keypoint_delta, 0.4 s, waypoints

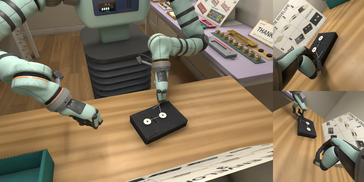R -139 420 357, 3 99 11, 97 0 -23, 0, tips 14 33 90, 16 43 91, 5 37 57. L 75 478 529, 0 100 -1, -12 1 99, 0, tips 14 -34 90, 16 -41 92, 6 -37 56. Base. Camera 1290, -1 63 78, 100 2 0

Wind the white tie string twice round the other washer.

R500500500t501501500i501498499m500500500 L569500478500500501500500501t501497499i500503497m500500500 B500500500
